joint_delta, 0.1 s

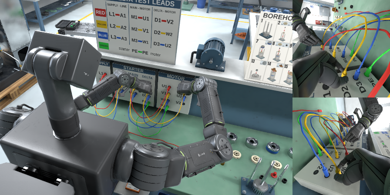R joints 56 36 -38 75 80 -61 -87, 680 -199 209, 66 1 -75, -2 100 0, 6, tips 12 26 105, 16 52 106, 6 38 53, -8 36 47, -18 35 43. L joints 53 10 -42 72 52 -56 -70, 678 -5 164, 66 0 -75, 1 100 1, 6, tips 13 -26 104, 14 -52 105, 6 -38 53, -9 -36 47, -18 -35 43. Torso joints 802. Base. Camera -260 -311 889, 75 25 -61, 33 -94 2

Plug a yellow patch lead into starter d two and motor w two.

R458525512561488542501503t500499500i500502501m500500501r500500500l500500501 L463518496563450531532501t500500500i500499500m500500500r500500500l500500500 B500500500
